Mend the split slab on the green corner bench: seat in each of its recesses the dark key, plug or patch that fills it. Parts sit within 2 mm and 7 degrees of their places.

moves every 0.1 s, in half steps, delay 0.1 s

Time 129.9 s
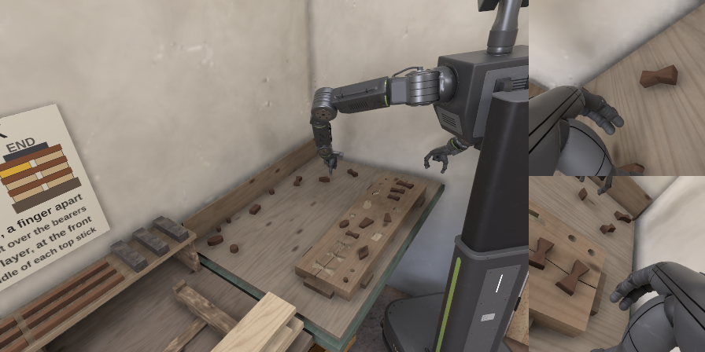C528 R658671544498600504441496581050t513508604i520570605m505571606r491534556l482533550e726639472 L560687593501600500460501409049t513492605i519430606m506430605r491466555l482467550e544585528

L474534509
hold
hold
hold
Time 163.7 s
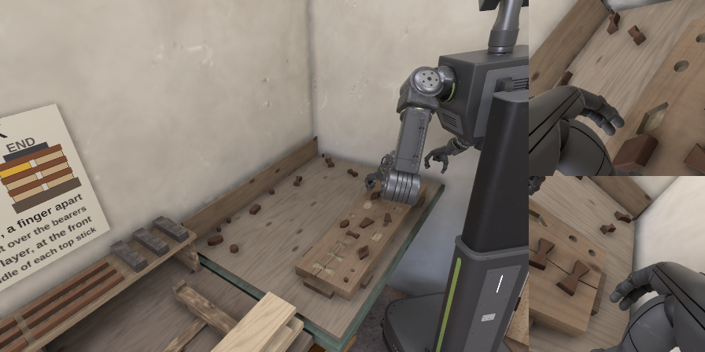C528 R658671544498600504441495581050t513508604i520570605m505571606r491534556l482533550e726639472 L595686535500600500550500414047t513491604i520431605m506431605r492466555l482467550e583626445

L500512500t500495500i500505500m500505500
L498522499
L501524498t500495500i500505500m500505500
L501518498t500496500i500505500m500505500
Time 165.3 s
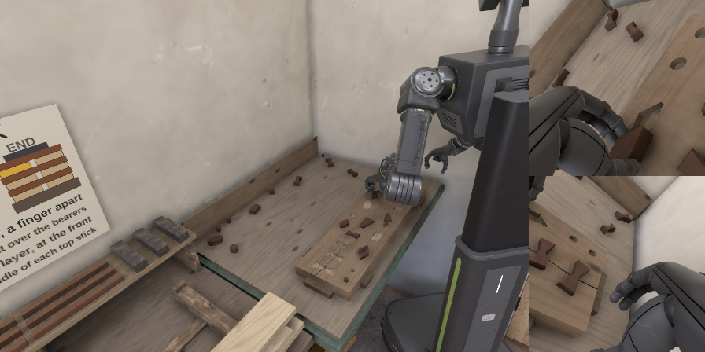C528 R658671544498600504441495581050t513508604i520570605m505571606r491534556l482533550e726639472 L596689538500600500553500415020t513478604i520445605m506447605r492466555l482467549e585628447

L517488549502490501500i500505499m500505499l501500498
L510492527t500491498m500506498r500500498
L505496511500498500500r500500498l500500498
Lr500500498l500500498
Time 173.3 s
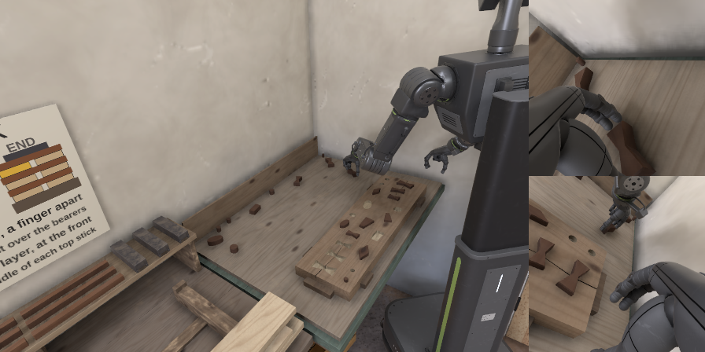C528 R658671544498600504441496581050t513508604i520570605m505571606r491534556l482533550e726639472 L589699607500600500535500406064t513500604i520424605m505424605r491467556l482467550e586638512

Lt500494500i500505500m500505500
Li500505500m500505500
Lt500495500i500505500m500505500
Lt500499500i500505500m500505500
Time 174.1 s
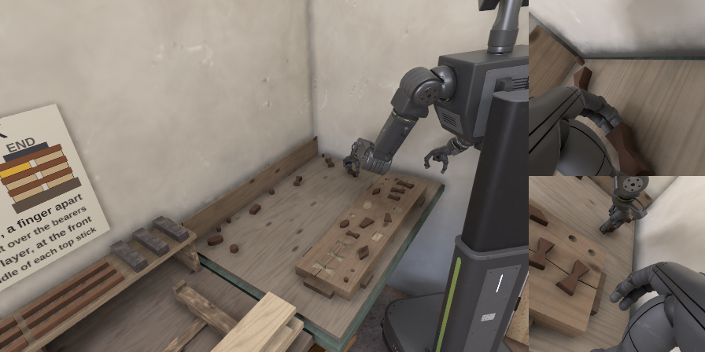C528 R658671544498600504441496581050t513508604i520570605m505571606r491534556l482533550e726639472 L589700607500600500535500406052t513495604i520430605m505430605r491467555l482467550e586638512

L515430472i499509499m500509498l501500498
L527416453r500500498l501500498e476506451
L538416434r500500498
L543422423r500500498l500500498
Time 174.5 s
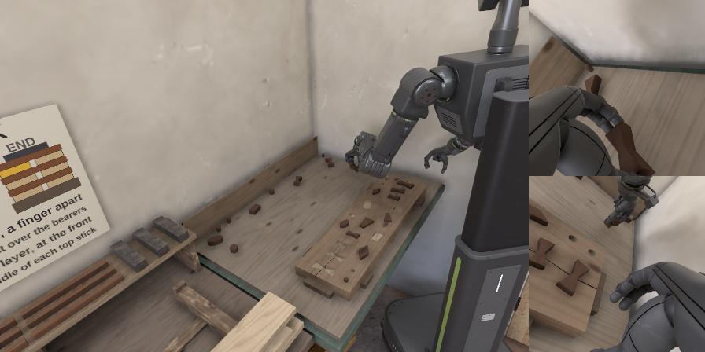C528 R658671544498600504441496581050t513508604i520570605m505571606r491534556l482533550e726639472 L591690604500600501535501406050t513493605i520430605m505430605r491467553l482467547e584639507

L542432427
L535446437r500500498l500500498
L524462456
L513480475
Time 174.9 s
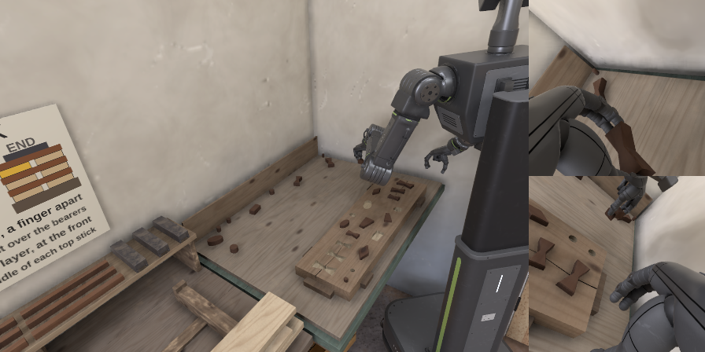C528 R658671544498600504441496581050t513508604i520570605m505571606r491534556l482533550e726639472 L598678591500600501535501406050t513493605i520431605m505431605r492467550l482467545e582640497

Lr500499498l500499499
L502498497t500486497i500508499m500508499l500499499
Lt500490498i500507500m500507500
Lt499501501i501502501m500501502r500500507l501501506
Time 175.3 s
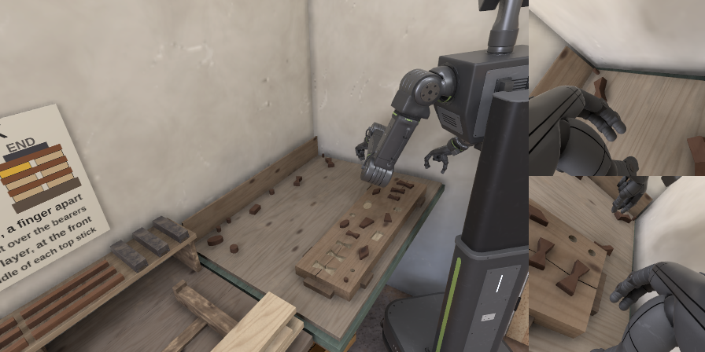C528 R658671544498600504441496581050t513508604i520570605m505571606r491534556l482533550e726639472 L599676589500600501535500406023t513476603i519441604m505441603r492466548l482466544e582641495

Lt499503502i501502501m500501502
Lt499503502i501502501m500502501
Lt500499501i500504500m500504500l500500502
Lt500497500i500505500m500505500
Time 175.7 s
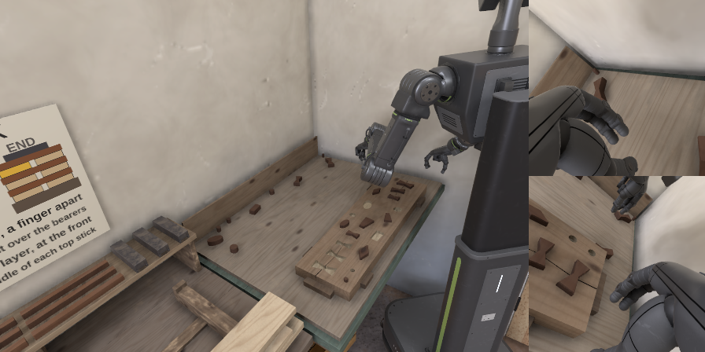C528 R658671544498600504441496581050t513508604i520570605m505571606r491534556l482533550e726639472 L599676589500600500535500406020t513477604i520444605m505443605r492466555l482467550e582641495

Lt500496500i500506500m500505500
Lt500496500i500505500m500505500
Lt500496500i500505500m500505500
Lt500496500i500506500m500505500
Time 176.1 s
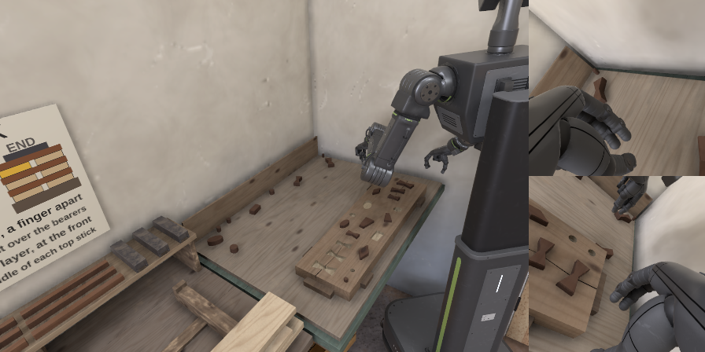C528 R658671544498600504441496581050t513508604i520570605m505571606r491534556l482533550e726639472 L599676589500600500535500406010t513473604i520450605m505449605r492466555l482467550e582641495

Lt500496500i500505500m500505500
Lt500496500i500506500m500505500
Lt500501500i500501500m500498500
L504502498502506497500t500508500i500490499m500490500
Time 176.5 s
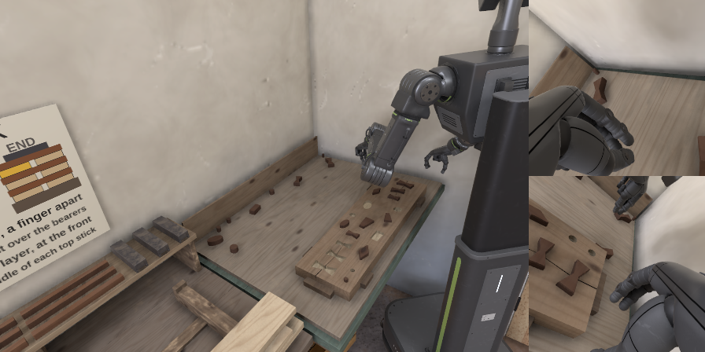C528 R658671544498600504441496581050t513508604i520570605m505571606r491534556l482533550e726639472 L599676589500600500535500406000t513468604i520456606m505455605r492466555l482467550e582641495

L507508497504512491500t500514500i500485499m500484500
L511514495506518485500t500517500i501479499m500482500
L512516497506522482500t500519500i500478500m500482500
L515518496505526479500t500519500i499480500m500482500
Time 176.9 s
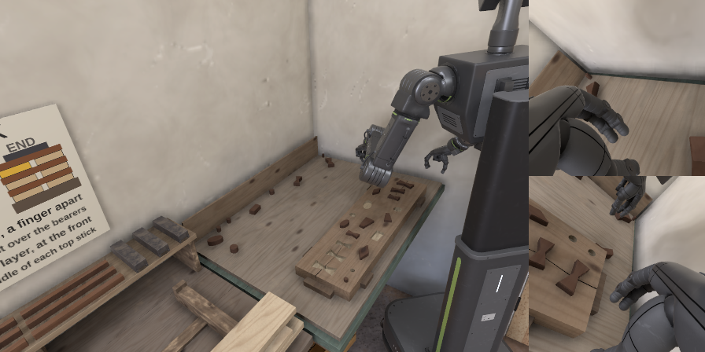C528 R658671544498600504441496581050t513508604i520570605m505571606r491534556l482533550e726639472 L600678589506600502529501404031t513482605i521439605m505438605r492466555l482467550e580640494

L517520497503526478500t500517500i499483500m500484500
L517520497503526478500m500489500
L516520499503526478500
L516520499502526477500
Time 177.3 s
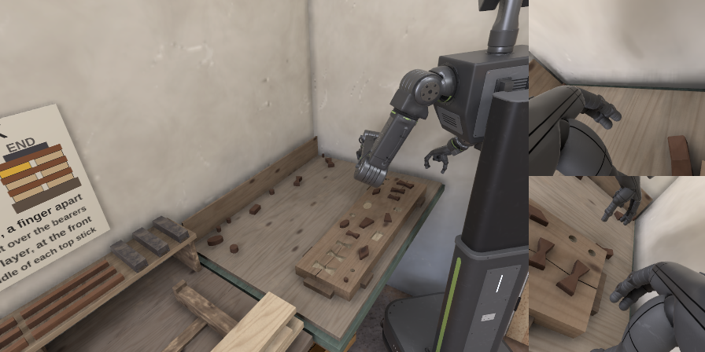C528 R658671544498600504441496581050t513508604i520570605m505571606r491534556l482533550e726639472 L603681588519598502514500401069t513501605i520420606m505420605r492466555l482467550e575638492

L514520498502528477500
L514520498502526477500
L514520498501526478500
L516520499499526477500
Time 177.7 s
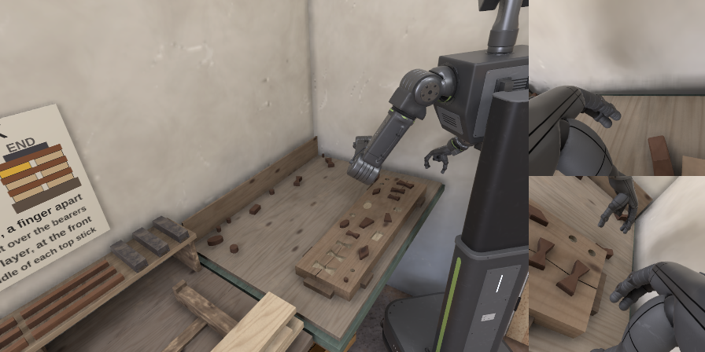C528 R658671544498600504441496581050t513508604i520570605m505571606r491534556l482533550e726639472 L606685588532595499498500400070t513502605i520419606m505419605r492466555l482467550e570635494

L516520499496526478500
L514518500496526478500
L517518500496526478500
L516520499496526478500
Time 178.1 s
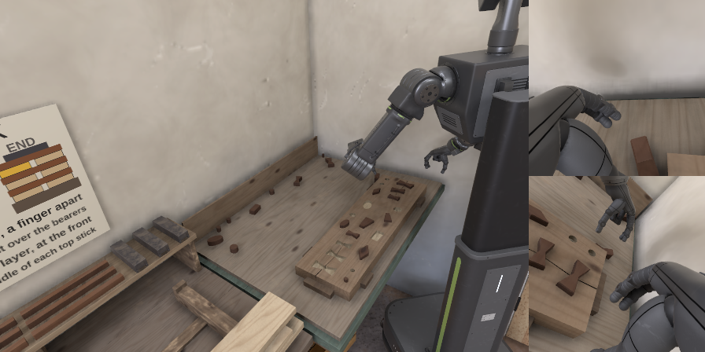C528 R658671544498600504441496581050t513508604i520570605m505571606r491534556l482533550e726639472 L609688588543590492482499402071t513502605i520419606m505419605r492466555l482467550e566632498

L516520499495524479500
L514518500496522482500
L513514499496518485500
L508508499497512490500
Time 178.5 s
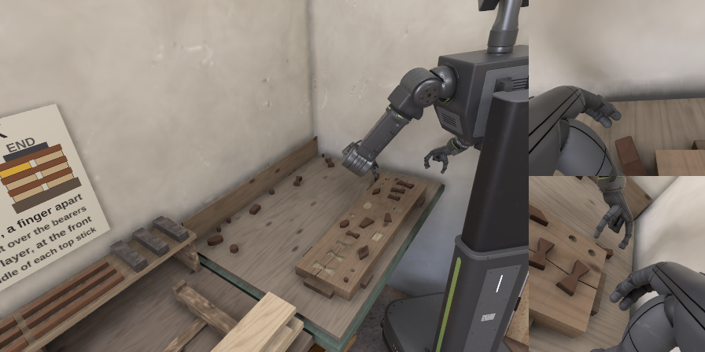C528 R658671544498600504441496581050t513508604i520570605m505571606r491534556l482533550e726639472 L611692588552584483468500405071t513502605i520419606m505419605r492466555l482467550e568632504

hold
L503500500
hold
hold
L502524497
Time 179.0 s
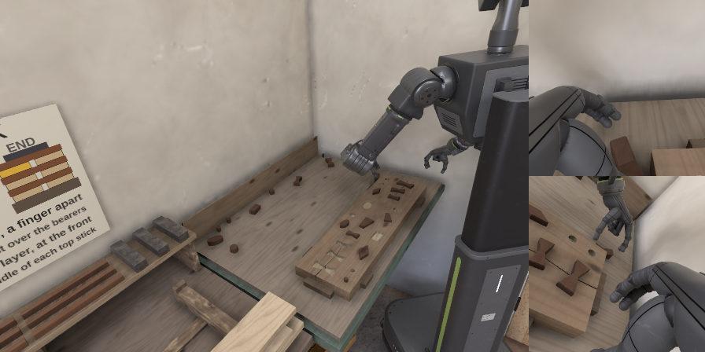C528 R658671544498600504441496581050t513508604i520570605m505571606r491534556l482533550e726639472 L612692588554582480465500406071t513502605i520419606m505419605r492466555l482467550e569633507

L502546497
L502550497
L503534500
L503514500
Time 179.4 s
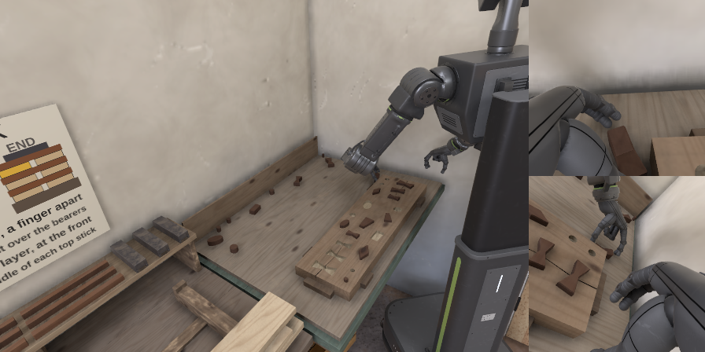C528 R658671544498600504441496581050t513508604i520570605m505571606r491534556l482533550e726639472 L612698588554582480465500406071t513502605i520419606m505419605r492466555l482467550e573634508

hold
hold
hold
L501500498t500495500i500504500m500505500
L501502498
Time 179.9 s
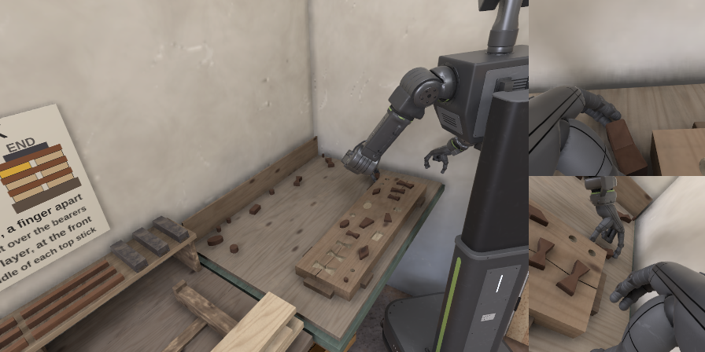C528 R658671544498600504441496581050t513508604i520570605m505571606r491534556l482533550e726639472 L612700588553582480465500406070t513502605i520419606m505419605r492466555l482467550e574634509

hold
Lt500496500i500503500m500505500
Lt500496500i500504500m500505500
Lt500496500m500505500
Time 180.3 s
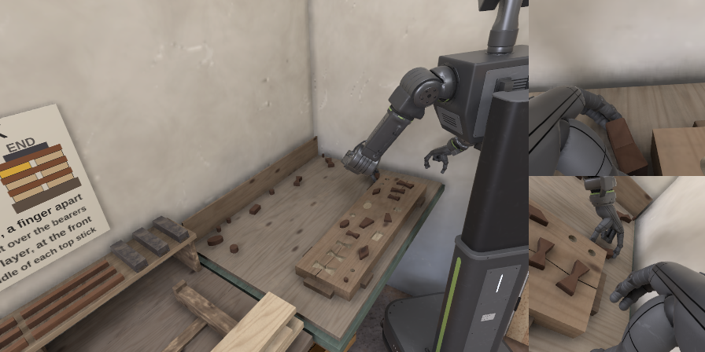C528 R658671544498600504441496581050t513508604i520570605m505571606r491534556l482533550e726639472 L612701588553582480465500406059t513496605i520424606m505425605r492466555l482467550e574635509

Lt500496500i500503500m500505500
Lt500496500i500504500m500505500
Lt500501500m501500500
Li500504500m500499500
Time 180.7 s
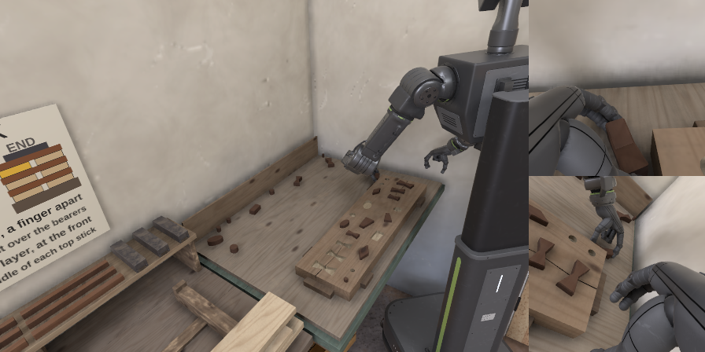C528 R658671544498600504441496581050t513508604i520570605m505571606r491534556l482533550e726639472 L612701588553582480465500406053t513494605i520428606m505429606r492466555l482467550e574635509

Lt500499500i500499500m500501500
Lt500491500i500501500m500504499r500500499l500500499
L501490498502498504500t500485499i500504500m500507499r500500497l500500498
L500472497505496511500t501483499i499507500m500508499
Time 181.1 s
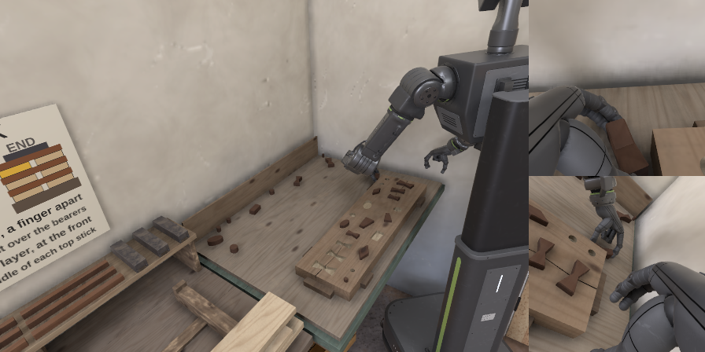C528 R658671544498600504441496581050t513508604i520570605m505571606r491534556l482533550e726639472 L612701588553582480465500406052t513494605i520429606m505429605r492466555l482467550e574635509

L497460498508494520500t501485499l501500498
L492458497509492529500i499508499m500510498r500500498l501499498
L491468499510492534500t501485498r500500498
L488474499512490535500i500508499r500500498l500500498
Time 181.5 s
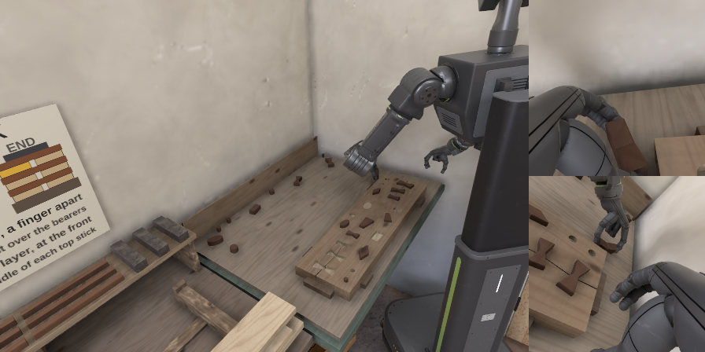C528 R658671544498600504441496581050t513508604i520570605m505571606r491534556l482533550e726639472 L611695588543589485468499405050t513493605i519430606m505430605r492466552l483467547e569633505

L488482499510490537500
L487486501510490537500i500507500m500508499r500500498l500500498
L486490502512490538500
L487492501511490540500
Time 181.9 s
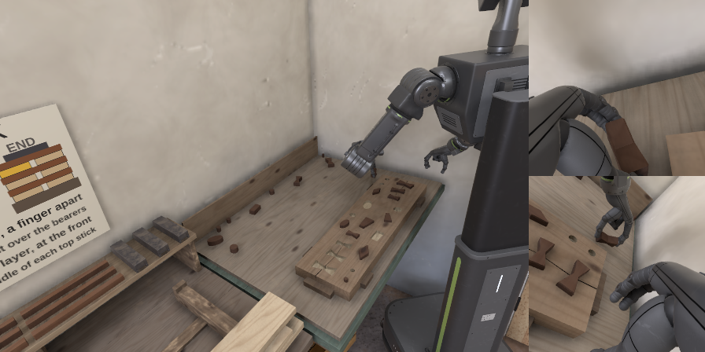C528 R658671544498600504441496581050t513508604i520570605m505571606r491534556l482533550e726639472 L608693588527596492473499404050t513493604i520430605m506430605r492466550l482467545e567632502

L486494500509488539500t500484499r500499498l500499499
L484496501508488540500
L484498501507488539500
L486498502507490539500
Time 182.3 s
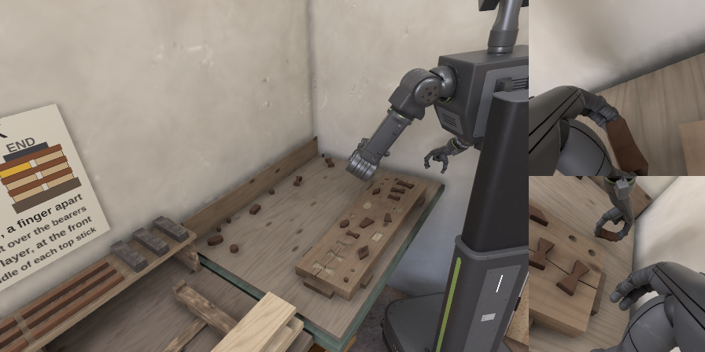C528 R658671544498600504441496581050t513508604i520570605m505571606r491534556l482533550e726639472 L605692589505600499480500402050t513493604i520430606m506430605r492466548l482466544e570635499

L486500502507490539500
L484502501507490539500
L484502501505490541500
L484504501505488541500
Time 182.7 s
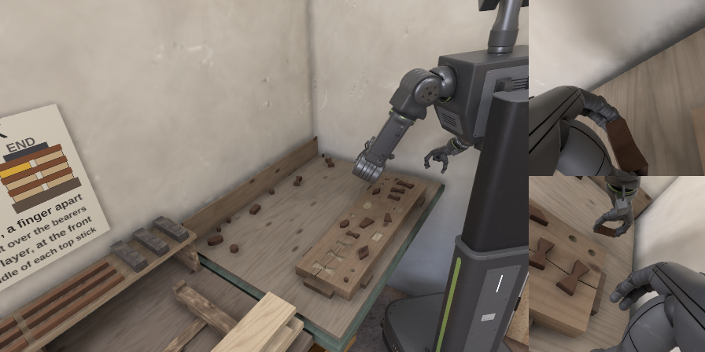C528 R658671544498600504441496581050t513508604i520570605m505571606r491534556l482533550e726639472 L602692590482598502486500401050t513493605i520430606m506430605r492465548l482466544e575637498

L486506502504488540500
L488510503504488540500
L488514503501490540500
L488520503501490540500
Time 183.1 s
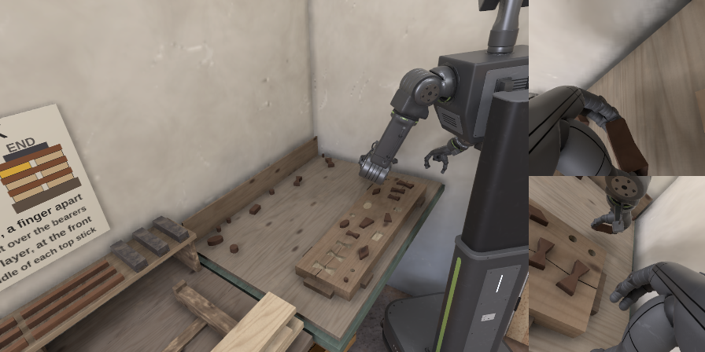C528 R658671544498600504441496581050t513508604i520570605m505571606r491534556l482533550e726639472 L598694590457590502494500400050t513493605i520430606m506430605r492465548l482466544e581640499

L490524500502492536500
L494526501501492530500t502484498m499509498r500499499l500499499
L497520500502494521500
hold
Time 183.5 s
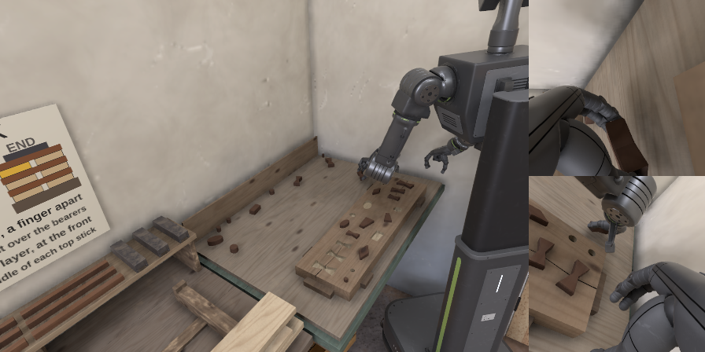C528 R658671544498600504441496581050t513508604i520570605m505571606r491534556l482533550e726639472 L595697591440580500499499400050t513493605i520430606m505430605r492465547l482465543e588642502

L500504497
L501500498499500502500
hold
hold
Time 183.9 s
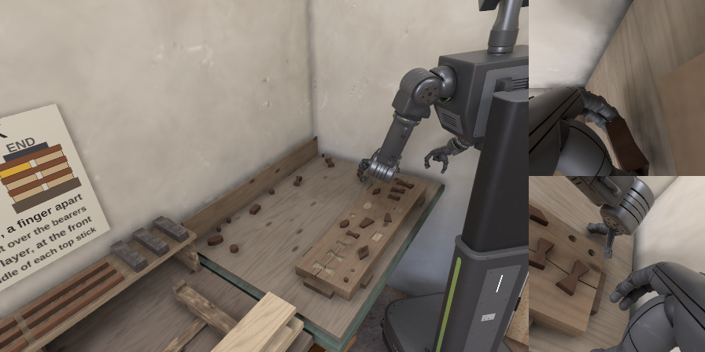C528 R658671544498600504441496581050t513508604i520570605m505571606r491534556l482533550e726639472 L595698591437578500500500400050t514493604i520430606m505430605r492465547l482465543e590642503

L501504498
L501510498t499484499m500508499r499499500
L500512497
L500510497
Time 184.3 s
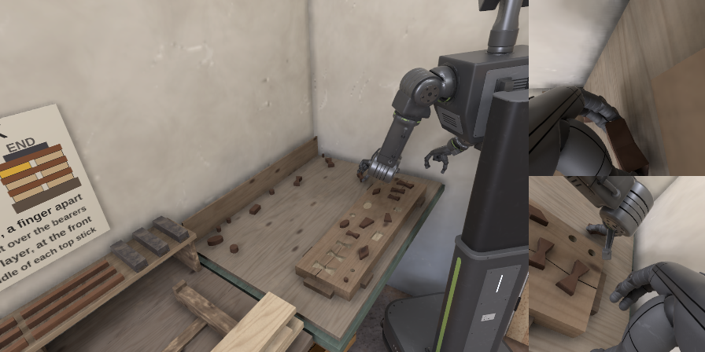C528 R658671544498600504441496581050t513508604i520570605m505571606r491534556l482533550e726639472 L595699591437578499500499400050t514493604i520430606m505430605r492464547l482465543e590642504

hold
L501502498
hold
hold
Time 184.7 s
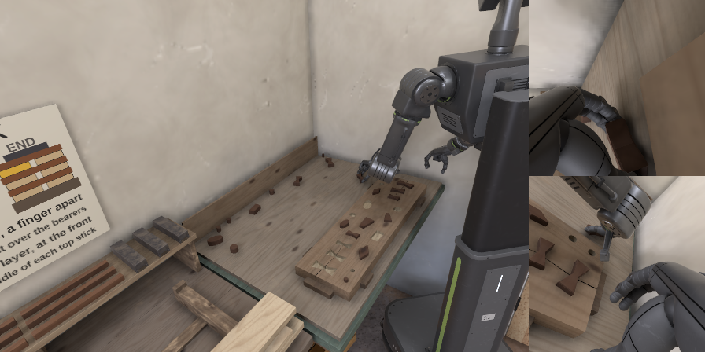C528 R658671544498600504441496581050t513508604i520570605m505571606r491534556l482533550e726639472 L595701591437578499500499400050t513493605i520430606m505430605r491464547l482465543e590642504

Lt501492500i500504500m500504500
L501496498t501500500i500499500m500501500
Lt500501500m500499500
L501494498t500501500i500498500m500498500
L500486497t499502500i500498500m500497500e487496501
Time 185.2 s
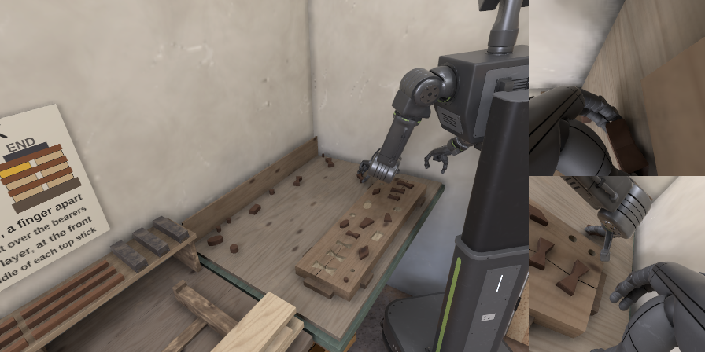C528 R658671544498600504441496581050t513508604i520570605m505571606r491534556l482533550e726639472 L595700591437578499500499400052t513494605i520429606m505429606r491464547l482465543e590642504

L500476497500500497500t500502500i500497500m500497500e484496498
L497476498500500486500t500508500i500492500m500492500r500502502l500502502
L496480499501500471500t500510500i500489500m500489500r500502503l500501502
L494486498502500460500r500502506l501502505
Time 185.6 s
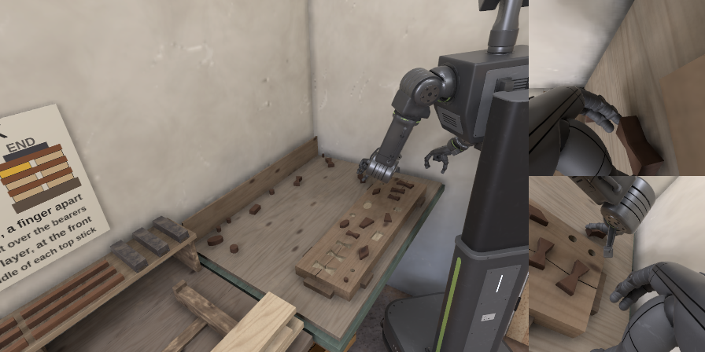C528 R658671544498600504441496581050t513508604i520570605m505571606r491534556l482533550e726639472 L595698591439579499500499400060t513497605i520425606m505425606r491464547l482465543e588641503

L494488498501500454500l500501503
L494488498501500454500l501502503
L494488498501500454500r500500502l501501502
L494488498501500454500
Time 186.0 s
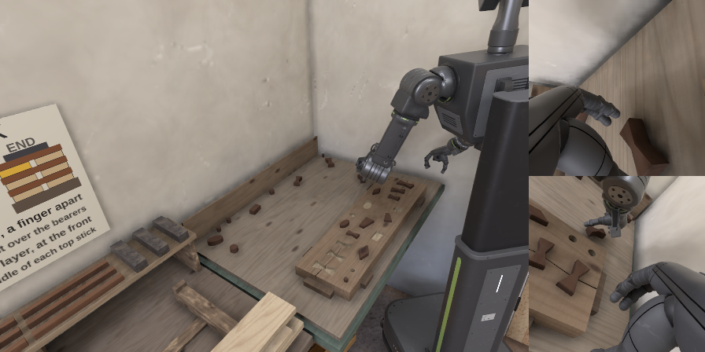C528 R658671544498600504441496581050t513508604i520570605m505571606r491534556l482533550e726639472 L595696591460592499500499400077t513506605i520416606m505416606r491466553l482467547e582640500

L492490497501500454500r500500502
L493488500501500454500l500500501
L494490498501500457500
L496492499500500468500
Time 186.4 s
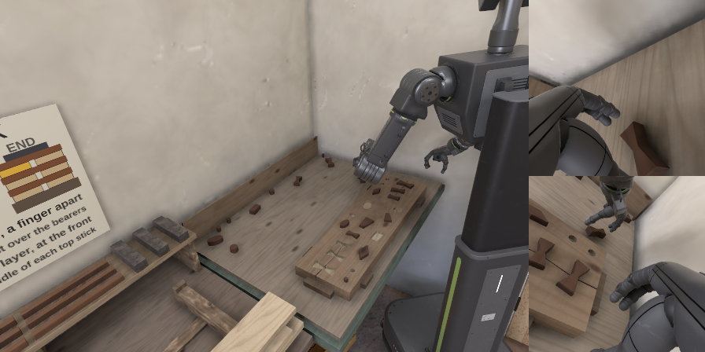C528 R658671544498600504441496581050t513508604i520570605m505571606r491534556l482533550e726639472 L595695591486599500500500400077t513506605i520416606m505416606r491466555l482468549e576638498

Ll500499501
hold
hold
hold
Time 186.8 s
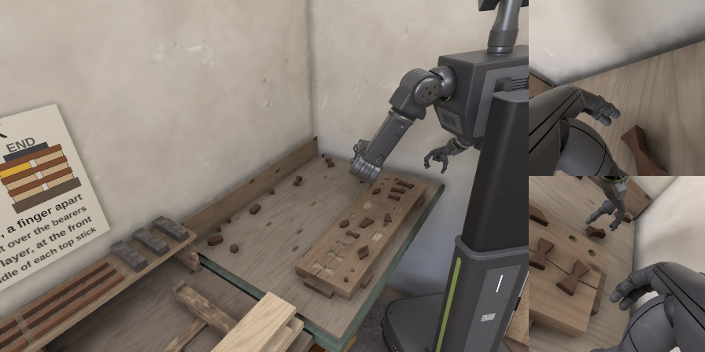C528 R658671544498600504441496581050t513508604i520570605m505571606r491534556l482533550e726639472 L594694591500600500500500400077t513506605i520416606m505416606r491466555l482467550e572636497

L504504498
L510512497502502501500
L510522497
L507528497
L503526500
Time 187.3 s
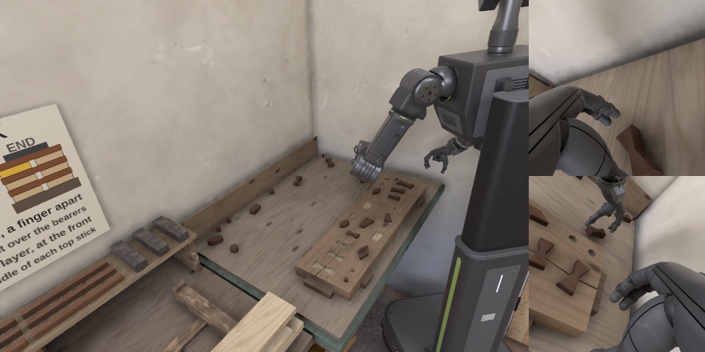C528 R658671544498600504441496581050t513508604i520570605m505571606r491534556l482533550e726639472 L595696591500600500499500400077t513506605i520416606m505416606r491466555l482467550e573637497

L501520498
hold
hold
hold
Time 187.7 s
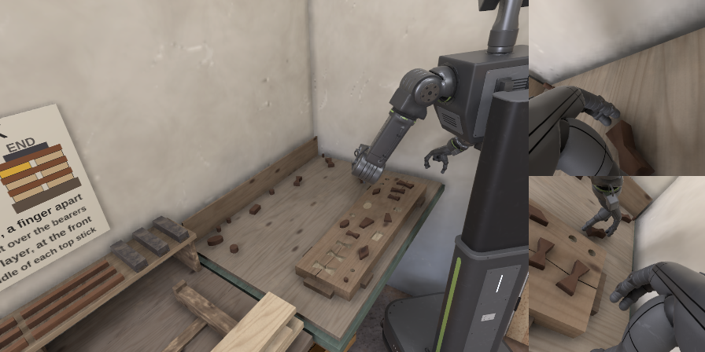C528 R658671544498600504441496581050t513508604i520570605m505571606r491534556l482533550e726639472 L595700591500600500499500400077t513506605i520416606m505416606r491466555l482467550e575637497

hold
L501500498t500495500i500504500m500504500
L501502498
Li500504500m500504500
Lt500497500i500503500m500504500
Lt500496500i500504500m500504500
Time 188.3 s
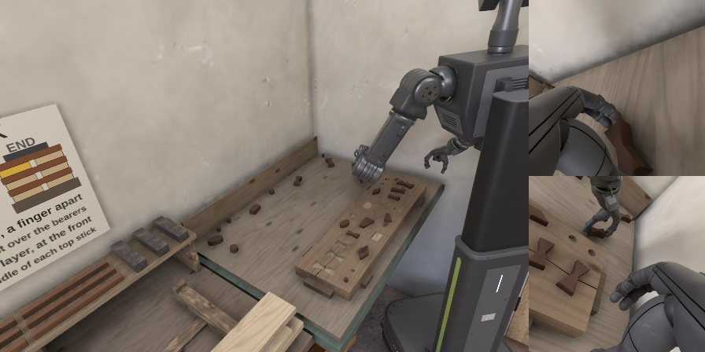C528 R658671544498600504441496581050t513508604i520570605m505571606r491534556l482533550e726639472 L595700591500600500499500400069t513501605i520420606m505419606r491466555l482467550e575637497

Lt500496500m500504500
Lt500496500i500503500m500505500
Lt500496500i500503500m500505500
Lt500496500i500503500m500505500
Li500503500m500505500
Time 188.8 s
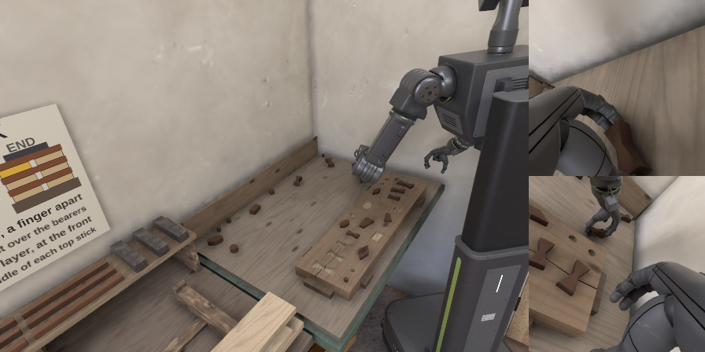C528 R658671544498600504441496581050t513508604i520570605m505571606r491534556l482533550e726639472 L595700591500600500499500400057t513495605i520425606m505427606r491466555l482467550e575637497

Lt500497500i500503500m500505500
Lt500501500i500504500m500500499
hold
Li500504500
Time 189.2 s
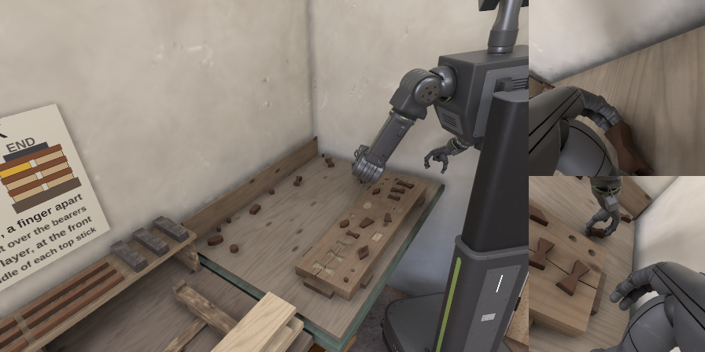C528 R658671544498600504441496581050t513508604i520570605m505571606r491534556l482533550e726639472 L595700591500600500499500400054t513495605i520429606m505429605r491466555l482467550e575637497

L502482494500498500500t500497500i500500499m500502500
L506450482500492500500t500491500i500502500m500505500r500500499l500500499
L510424458500482500500t500484499i499504499m500507499r500500497l500500498
L517412428500472500500t501484499i499507500m500507499l501500498
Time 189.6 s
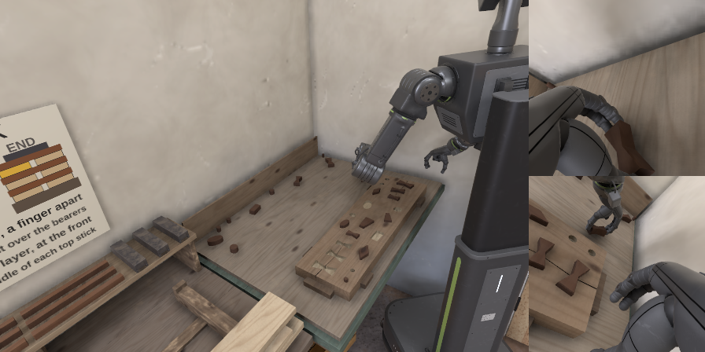C528 R658671544498600504441496581050t513508604i520570605m505571606r491534556l482533550e726639472 L596696589500600500501500400052t513494605i520429605m505430605r491466555l482467550e574637496

L521414405500462500500t501485499i499508500m500509499l501500498e511504412
L523420391500458500500t501485499i500509500r500500498l501499498
L523432396499460502500r500500498
L520446411499466502500r500500498l500500498
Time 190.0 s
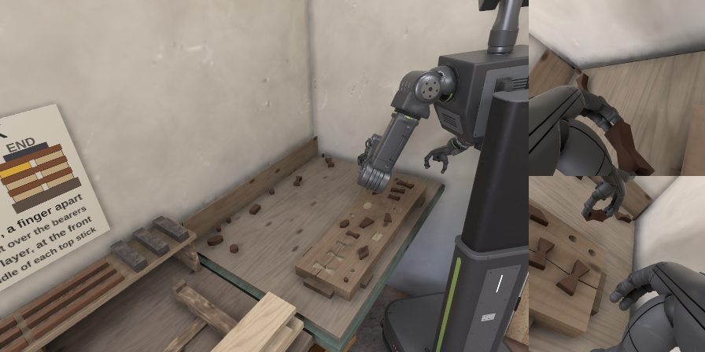C528 R658671544498600504441496581050t513508604i520570605m505571606r491534556l482533550e726639472 L599682574500600501522501402050t513493605i520430606m505430605r491466552l482466547e576638483

L514464436499476502500
L508480464i499507499r500500498l500500498
L503492485500494500500
hold
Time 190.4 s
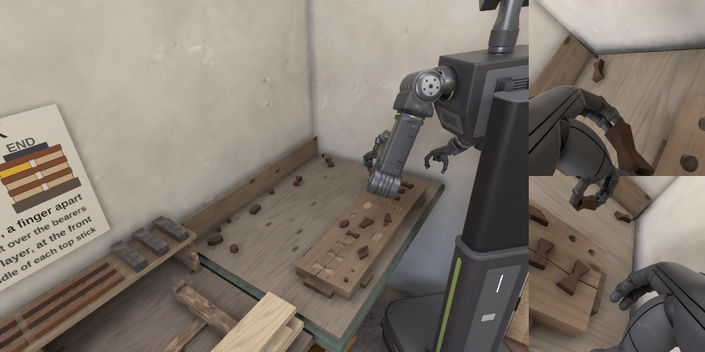C528 R658671544498600504441495581050t513508604i520570605m505571606r491534556l482533550e726639472 L601676564499600501534501406050t513493605i520430606m505430605r492466550l482467546e580638472

Lt501484498r500499498l500499498
hold
B499501500
B495505503
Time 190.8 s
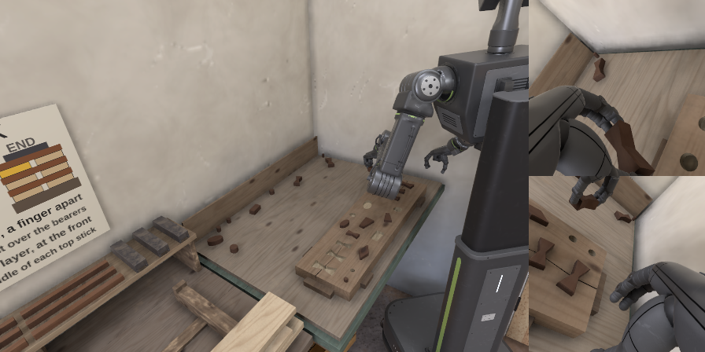C528 R658671544498600504441496581050t513508604i520570605m505571606r491534556l482533550e726639472 L601676564500600501535501406050t513493605i520430605m505430605r492466548l482466544e580638472

B488514507
L498500496500500500500r500499499 B478525513
B469535518
B463541522
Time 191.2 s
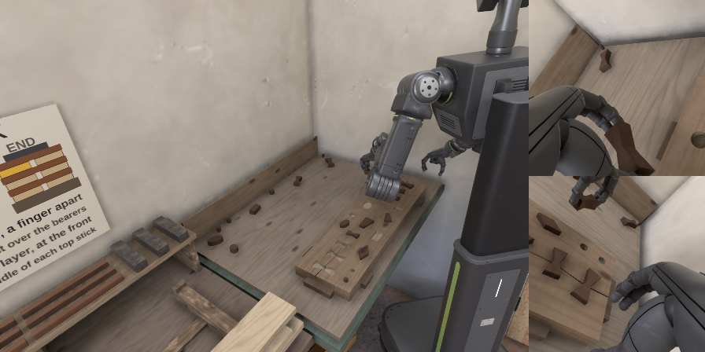C528 R651671538497600503439496579050t513508604i520570605m505571606r491534556l482533550e721639468 L594676556499600500538500407050t513493604i520430605m505430605r492465547l482465543e576638465

B459546524
B456548525
B456548525
B460544523
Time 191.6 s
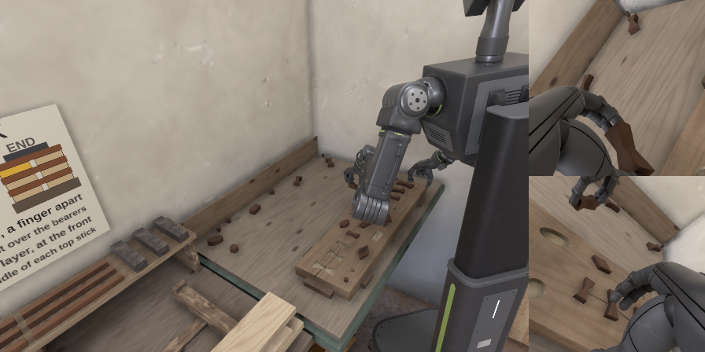C528 R632671519497600504435496576050t513508604i520570605m505571606r491534556l482533550e705639453 L573676534500600500543500410050t513493604i520430605m505430605r492465547l482465543e560638441

L504498501 B465539520
B472531516
B480523512
B489512507
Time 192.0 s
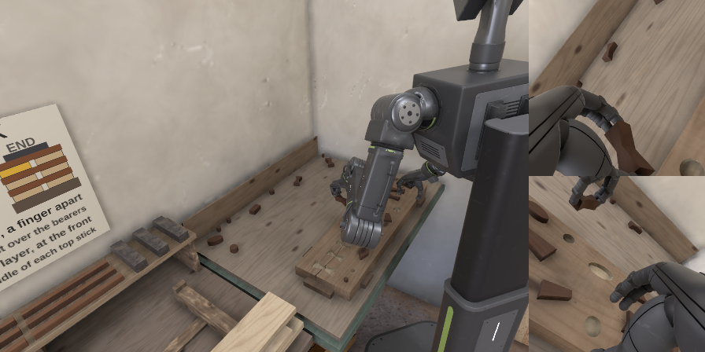C528 R614671500497600504430495572050t513508604i520570605m505571606r491534556l482533550e692639439 L555676512500600501548501412050t513493604i520430605m505430605r492465547l482465543e548638418

hold
hold
hold
hold
